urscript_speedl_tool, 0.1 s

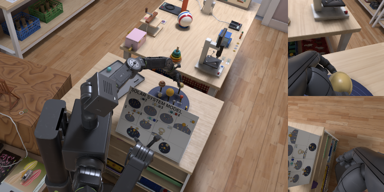R 88 986 613, -27 47 84, 53 80 -28, 81, tips 13 -10 103, 18 89 104, 3 90 105, -11 90 102, -24 88 86. L 374 1341 1337, 41 69 -60, -43 -43 -79, 22, tips 13 -14 104, 13 -60 105, 6 -38 52, -9 -36 47, -18 -35 43. Base. Camera 1444, 7 74 67, 100 -10 0

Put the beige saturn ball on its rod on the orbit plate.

speedl(in_tool([0.000, 0.000, 0.000, 0.00, 0.00, 0.00]), a=5) # right
rq_move(0) # right
set_thumb([0.000, 0.000, 0.000]) # right
set_index([0.000, 0.000, 0.000]) # right
set_middle([0.000, 0.000, 0.000]) # right
set_ring([0.000, 0.000, 0.000]) # right
set_little([0.000, 0.000, 0.000]) # right
speedl(in_tool([0.000, 0.000, 0.000, 0.00, 0.00, 0.00]), a=5) # left
rq_move(228) # left
set_thumb([0.000, 0.070, 0.010]) # left
set_index([0.000, -0.050, 0.010]) # left
set_middle([0.000, 0.000, 0.000]) # left
set_ring([0.000, 0.000, 0.000]) # left
set_little([0.000, 0.000, 0.000]) # left
set_base([0.000, 0.000, 0.00])
